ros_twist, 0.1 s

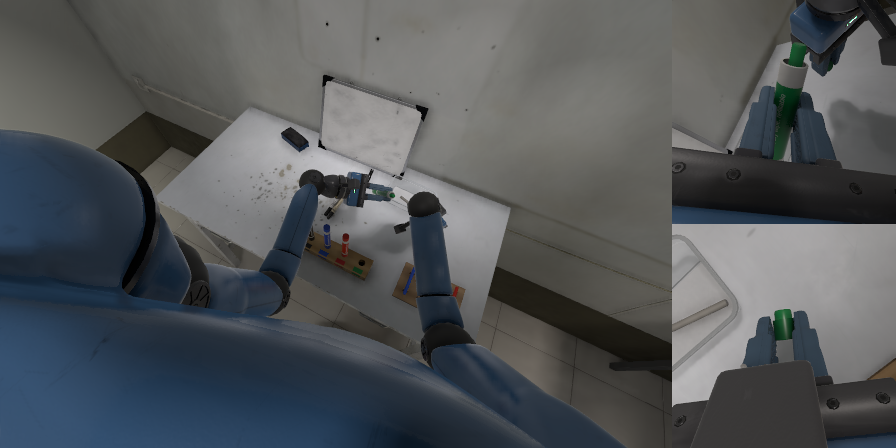R 603 -88 846, 42 -28 -87, -60 -80 -3, 19. L 583 78 941, 41 -87 -27, -76 -17 -63, 19. Base. Camera 91 26 1603, 45 20 -87, 40 -92 0

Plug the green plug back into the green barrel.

right_twist: {linear: {x: -0.123, y: 0.133, z: 0.149}, angular: {x: 0.32, y: 0.19, z: 0.58}}
right_gripper: {position: 0.000}
left_twist: {linear: {x: -0.001, y: -0.001, z: 0.005}, angular: {x: 0.06, y: -0.41, z: -0.41}}
left_gripper: {position: 0.000}
cmd_vel: {linear: {x: 0.000, y: 0.000}, angular: {z: 0.00}}
